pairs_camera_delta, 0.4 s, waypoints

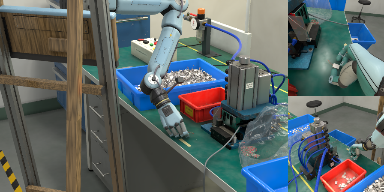R 161 146 1819, 50 77 40, 16 37 -91, 14, tips 18 26 106, 17 67 107, 6 43 74, -10 40 66, -22 39 59. Camera 820, -1 -93 -38

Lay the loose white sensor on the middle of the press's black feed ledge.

position x=+1 y=-1 z=+1 rotation rx=-0.1 ry=+0.0 rz=+0.0 grip=-4 thumb thumb_x=-1 thumb_y=+4 thumb_z=+0 index index_x=+0 index_y=-3 index_z=+0 middle middle_x=+0 middle_y=+0 middle_z=+1 ring ring_x=+0 ring_y=+0 ring_z=-1 little little_x=+0 little_y=+0 little_z=+0
